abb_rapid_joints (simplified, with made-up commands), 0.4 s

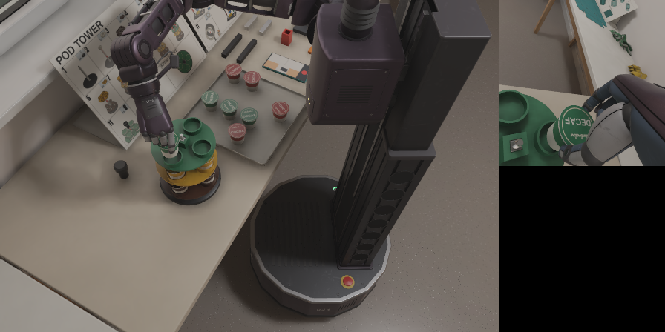R joints 98 11 -90 83 124 -65 -46, 436 132 228, -1 1 -100, -38 92 1, 26, tips 13 12 104, 13 63 105, 5 38 53, -9 35 47, -18 35 43. Torso joints 595. Base. Camera 261 708 999, 0 -55 -83, -100 0 0
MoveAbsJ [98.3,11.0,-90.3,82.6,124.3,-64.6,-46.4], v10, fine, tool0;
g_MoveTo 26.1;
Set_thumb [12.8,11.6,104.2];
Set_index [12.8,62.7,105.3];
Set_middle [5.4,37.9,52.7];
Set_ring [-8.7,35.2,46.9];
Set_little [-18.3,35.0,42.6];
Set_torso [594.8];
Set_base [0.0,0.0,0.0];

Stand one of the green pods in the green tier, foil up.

MoveAbsJ [98.2,11.4,-90.4,83.0,124.0,-64.2,-46.3], v10, fine, tool0;
g_MoveTo 11.1;
Set_thumb [13.5,22.1,103.2];
Set_index [13.7,52.8,104.1];
Set_ring [-8.8,35.4,46.8];
Set_little [-17.9,35.0,42.5];
